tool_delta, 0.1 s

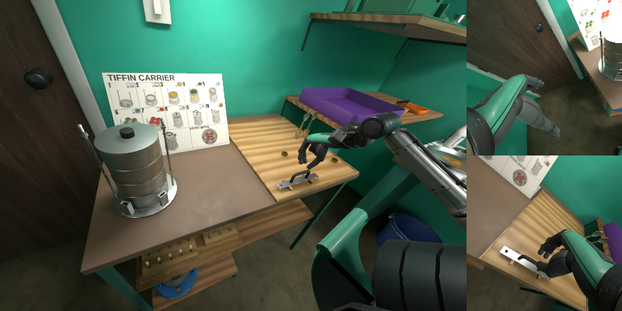R 284 334 414, 0 100 0, -41 0 91, 12, tips 15 33 125, 24 60 126, 6 60 126, -10 40 66, -21 39 60. L -412 160 76, 0 100 0, 57 0 -82, 96, tips 15 12 123, 21 -106 124, 4 -106 125, -13 -107 122, -28 -104 102. Base. Head -35 29. Camera 442, 7 62 78, 99 -11 0

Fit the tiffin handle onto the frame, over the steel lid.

R499500510500500500513t500493500i500507500m500507500r500500500l500500500 B500500500 E501500
